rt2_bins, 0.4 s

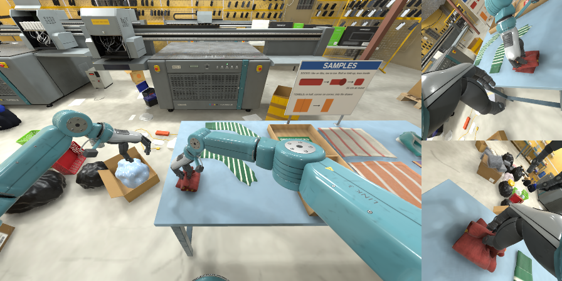R 494 110 861, -2 -14 -99, 12 98 -14, 6, tips 15 32 125, 23 52 126, 3 54 126. L 516 280 972, 0 0 -100, -68 73 0, 46, tips 15 -16 125, 21 -77 125, 5 -77 125. Base. Head 0 42. Camera 147 0 1384, 74 0 -67, 0 -100 0

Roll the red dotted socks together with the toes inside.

0 129 132 128 128 128 128 171 127 115 130 127 141 127 129 138 129 128 128 128 128 128 128 132 128 128 128 128 128 128 128 128 128 128 128 128 128 128
